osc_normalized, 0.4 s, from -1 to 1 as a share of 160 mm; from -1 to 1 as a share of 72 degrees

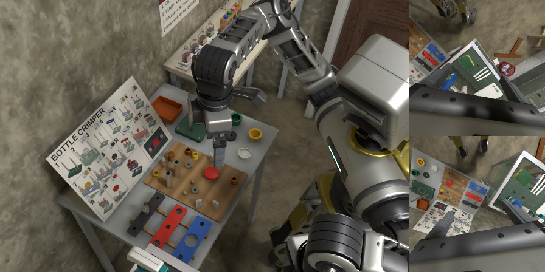R 403 -32 1309, 0 0 -100, 0 100 0, 110. L 319 310 1303, 0 0 -100, 0 100 0, 110. Base. Camera 504 472 1953, -10 -62 -78, -99 16 0

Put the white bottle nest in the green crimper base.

[0.000, 0.000, 0.000, 0.000, 0.000, 0.000, -1.00, -0.002, 0.004, -0.002, 0.000, 0.000, 0.000, -1.00, 0.288, -0.022, -0.101]
